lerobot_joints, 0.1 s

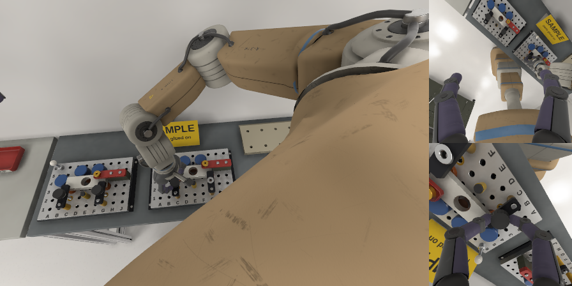R joints 66 12 -104 91 -72 -24 73, 298 -127 89, 0 -1 -100, -10 100 -1, 26, tips 0 -22 146, 0 20 146. L joints 147 -10 -135 74 -51 68 -96, 402 77 527, 0 0 -100, 0 -100 0, 126, tips 0 75 146, 0 -74 147. Torso joints 670. Base. Head -49 60. Camera 59 -51 723, 33 -37 -87, -75 -66 0
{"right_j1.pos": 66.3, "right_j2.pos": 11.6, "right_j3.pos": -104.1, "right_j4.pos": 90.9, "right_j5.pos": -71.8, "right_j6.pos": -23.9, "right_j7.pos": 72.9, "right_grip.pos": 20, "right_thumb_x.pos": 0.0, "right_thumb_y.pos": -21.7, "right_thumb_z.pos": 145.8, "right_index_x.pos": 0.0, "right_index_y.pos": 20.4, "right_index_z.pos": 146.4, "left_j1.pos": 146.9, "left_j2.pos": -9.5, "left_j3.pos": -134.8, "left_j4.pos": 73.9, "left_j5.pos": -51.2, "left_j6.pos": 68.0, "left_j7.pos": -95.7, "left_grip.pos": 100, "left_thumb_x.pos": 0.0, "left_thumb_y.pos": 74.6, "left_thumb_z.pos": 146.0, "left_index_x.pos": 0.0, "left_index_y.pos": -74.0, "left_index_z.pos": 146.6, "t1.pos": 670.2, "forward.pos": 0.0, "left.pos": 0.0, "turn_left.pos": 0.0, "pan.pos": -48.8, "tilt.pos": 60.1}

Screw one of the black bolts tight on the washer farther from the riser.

{"right_j1.pos": 65.8, "right_j2.pos": 11.7, "right_j3.pos": -103.4, "right_j4.pos": 90.6, "right_j5.pos": -72.2, "right_j6.pos": -24.4, "right_j7.pos": 100.8, "right_grip.pos": 9, "right_thumb_x.pos": 0.0, "right_thumb_y.pos": -7.9, "right_thumb_z.pos": 140.8, "right_index_x.pos": 0.0, "right_index_y.pos": -0.4, "right_index_z.pos": 138.4, "left_j1.pos": 146.8, "left_j2.pos": -9.5, "left_j3.pos": -134.7, "left_j4.pos": 74.0, "left_j5.pos": -51.2, "left_j6.pos": 67.8, "left_j7.pos": -95.6, "left_grip.pos": 100, "left_thumb_x.pos": 0.0, "left_thumb_y.pos": 74.6, "left_thumb_z.pos": 146.0, "left_index_x.pos": 0.0, "left_index_y.pos": -74.0, "left_index_z.pos": 146.6, "t1.pos": 671.1, "forward.pos": 0.0, "left.pos": 0.0, "turn_left.pos": 0.0, "pan.pos": -48.8, "tilt.pos": 60.1}
